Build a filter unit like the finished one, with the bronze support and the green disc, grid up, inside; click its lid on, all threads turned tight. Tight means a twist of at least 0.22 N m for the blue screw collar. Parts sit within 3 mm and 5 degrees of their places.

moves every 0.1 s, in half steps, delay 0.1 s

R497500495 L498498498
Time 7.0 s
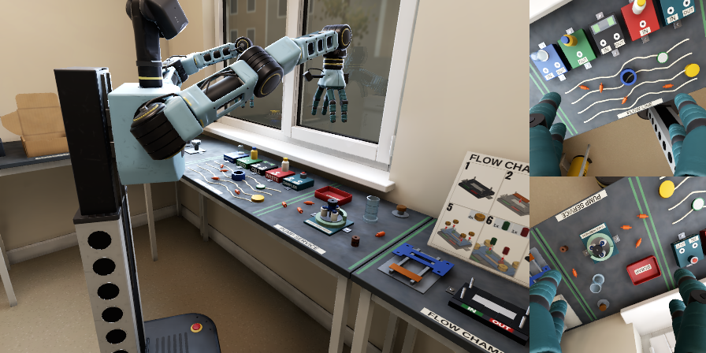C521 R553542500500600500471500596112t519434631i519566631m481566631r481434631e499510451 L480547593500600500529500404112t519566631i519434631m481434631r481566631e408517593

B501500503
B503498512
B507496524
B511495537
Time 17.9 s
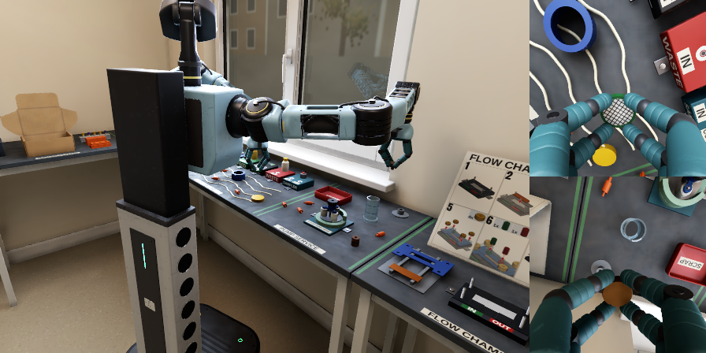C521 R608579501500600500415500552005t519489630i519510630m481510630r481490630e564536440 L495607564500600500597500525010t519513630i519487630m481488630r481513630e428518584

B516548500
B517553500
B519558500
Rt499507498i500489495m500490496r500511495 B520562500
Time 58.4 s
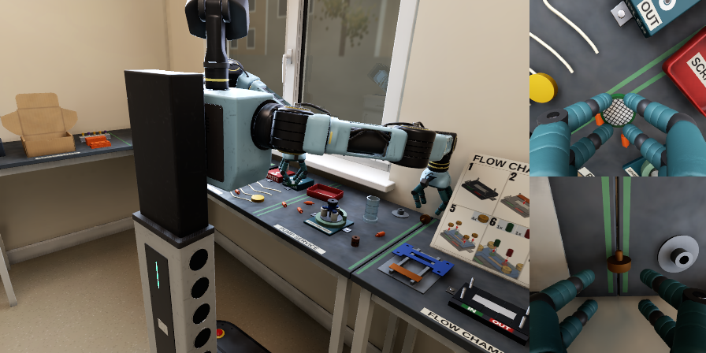C521 R643614492509599508434500575045t519469631i519531631m481531631r481469631e588548431 L531608528500600500600500509010t519513630i519487630m481488630r481513630e468518557

R500538502t500504499i500494499m500494499r500507499
R500534502t500502501i500499501m500499501r500500501
R500524502t500503500i500495500m500495500r500505500
R498516502t500499501i500501501m500501501r500499501
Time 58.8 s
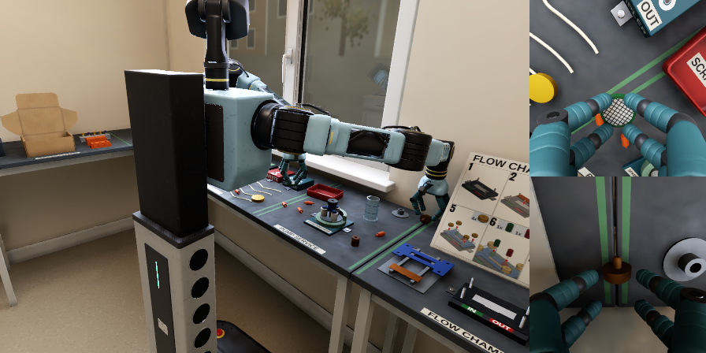C521 R644621493509599508434500575036t519473631i519526630m481526630r481475631e587550433 L531608528500600500600500509010t519513630i519487630m481488630r481513630e468518557

R498506500t500499500r500499500
Rt500499500i500502500
hold
Rt500505500i500495500m500495500r500505500
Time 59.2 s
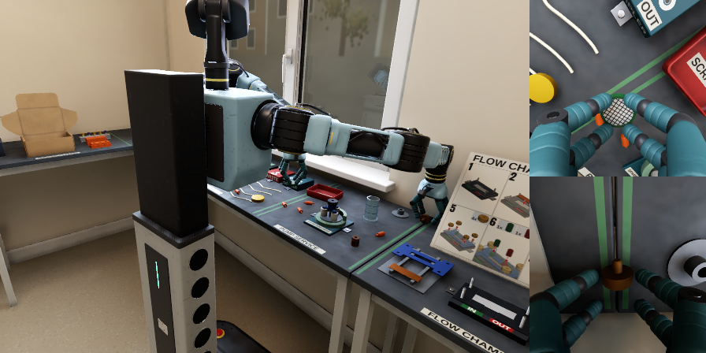C521 R644623493509599508434500575037t519473631i519526631m481526631r481474631e587551434 L531608528500600500600500509010t519513630i519487630m481488630r481513630e468518557

Rr500505500
Rt500505500m500495500r500505500
Rt500505500i500495500m500495500r500505500
Rt500501500i500499500m500495500r500505500
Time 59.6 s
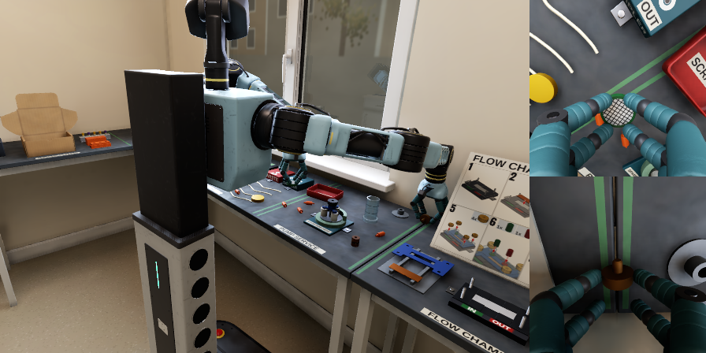C521 R644623493509599508434500575029t519477631i519523631m481521631r481479631e587551434 L531608528500600500600500509010t519513630i519487630m481488630r481513630e468518557

Rm500495500r500505500
Rt500499499i500500499m500495500r500505500
Rm500495500r500505500
Rm500495500r500505500
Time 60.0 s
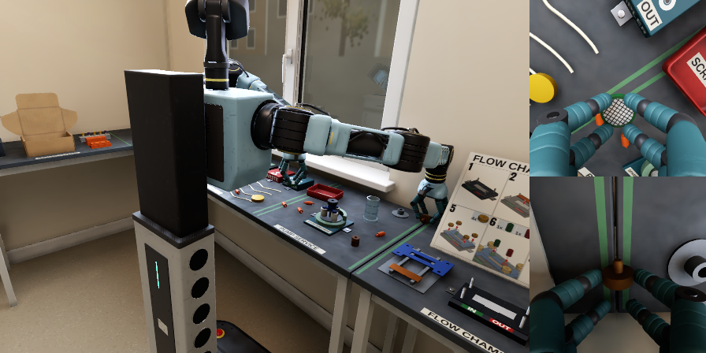C521 R644623493509599508434500575030t519477631i519523631m481516631r481484631e587551434 L531608528500600500600500509010t519513630i519487630m481488630r481513630e468518557

Rm500495500r500505500
Rt500499500m500495500r500505500
Rm500495500r500505500
Rm500495500r500505500
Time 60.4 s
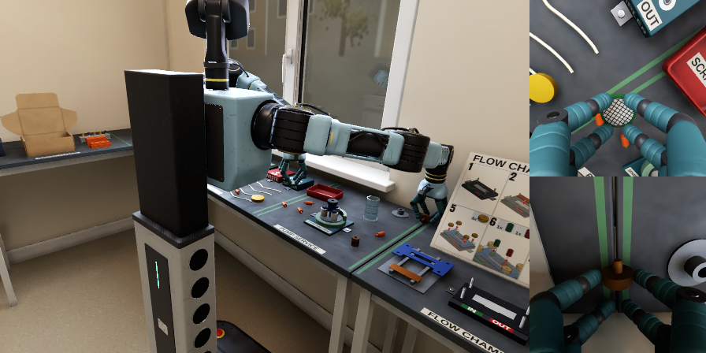C521 R644623493509599508434500575031t519476631i519523631m481510631r481490631e587551434 L531608528500600500600500509010t519513630i519487630m481488630r481513630e468518557

Rm500495500r500505500
Rt500503499i500495499m500496498r500504498
Rt500508498i500487496m500489494r500511494
Rt500513496i500481493m500483490r500517490
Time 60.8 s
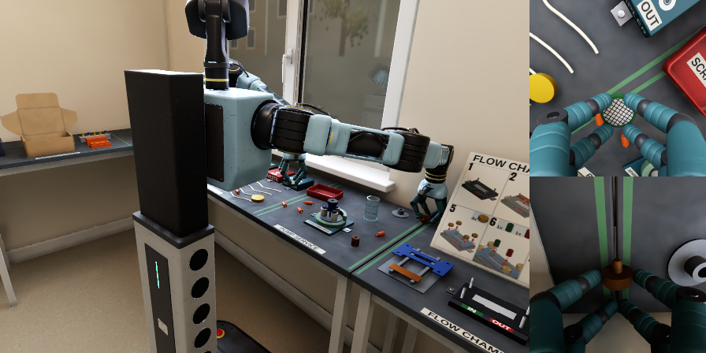C521 R644623493509599508434500575029t519477630i519522631m481507631r481493631e587551434 L531608528500600500600500509010t519513630i519487630m481488630r481513630e468518557

Rt500513496i500481493m500482490r500517490
Rm500483491r500517491
hold
Rt500511497
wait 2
R496488499 L496494501
R492474499500498500500 L496490501
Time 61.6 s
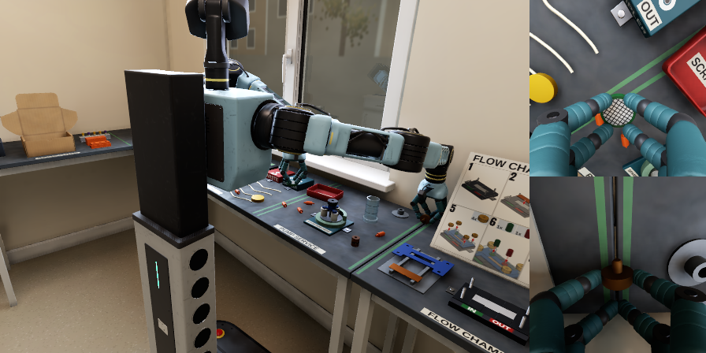C521 R644623493509599508434500575026t519479630i519521630m481505630r481495630e587551434 L531608528500600500600500509010t519513630i519487630m481488630r481513630e468518557

R483442495500484500500 L493482503
R471412493500470500500 L489474506
R452400494500458500500e504460450 L482464511
R434400496500454500500e502462448 L473456518
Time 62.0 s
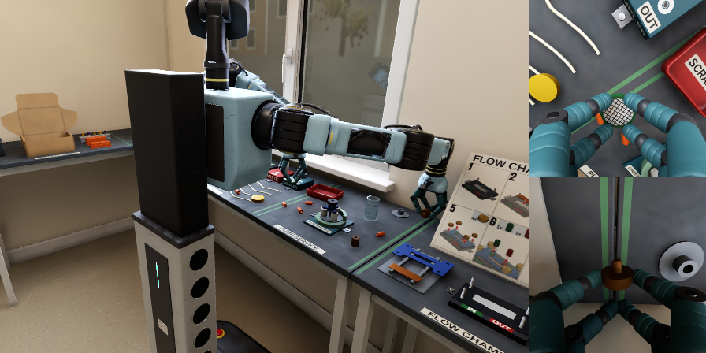C521 R642616492508599508429500570026t519479630i519521630m481505630r481495630e588548430 L530605529500600500600500510010t519513630i519487630m481488630r481513630e467517558

R415414499500452500500e499468445 L463452527
R401426498500450500500e498474449 L452450533
R389438500500450502500 L443450541
R378448501500450502500 L434450548
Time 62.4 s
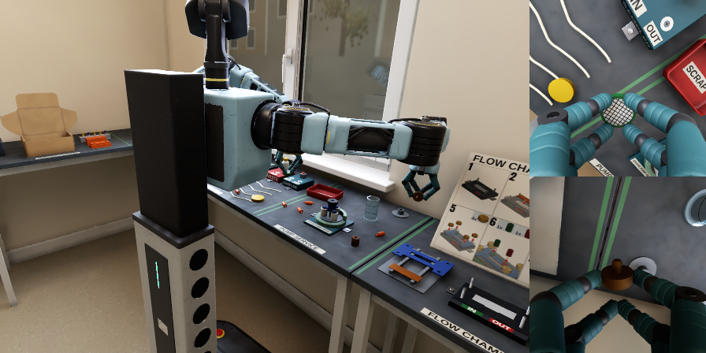C521 R630601492507599511413501549026t519479630i519521630m481505630r481495630e588542420 L525598533500600500600500510010t519513630i519487630m481488630r481513630e460513560

R370460502500450502500 L425452553
R364470503500450502500 L416454557
R362478504500452502500 L414460559
R360484504500452502500 L413466561e399496512
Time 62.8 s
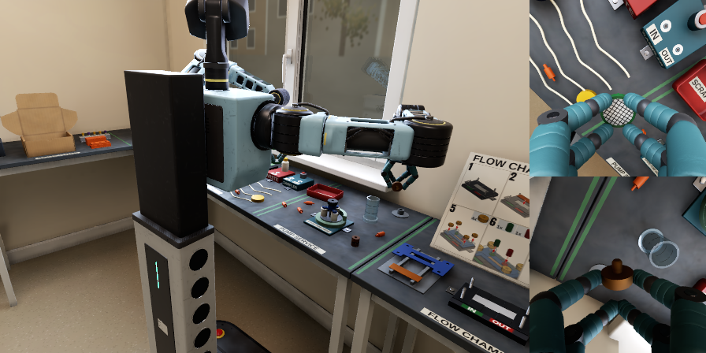C521 R609593493503599512402501522026t519479630i519521630m481505630r481495630e586541412 L513589541501600500600499509010t519513630i519487630m481488630r481513630e444510565

R360492504498450502500 L418472558
R362498504498450502500 L425476553
R368502503500450502500 L434482546
R374504502500450502500 L443488541
